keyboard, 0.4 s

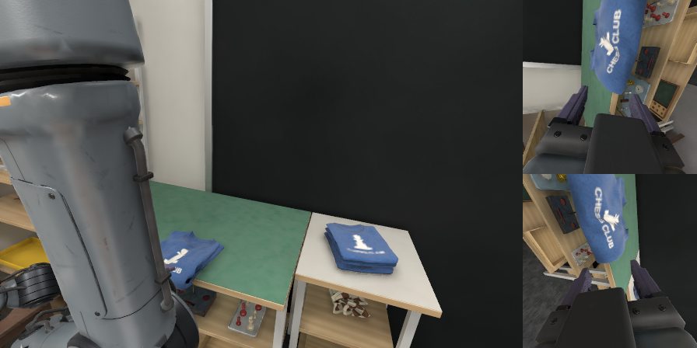R -223 513 548, 35 41 84, 16 -91 38, 73. L -366 517 608, 35 42 84, -16 91 -38, 77. Base. Camera 571, 2 33 94, 100 -7 0

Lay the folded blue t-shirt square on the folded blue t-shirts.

R> d1 f30 w5 i9 l4 L> d2 f31 w7 i9 l3 x3
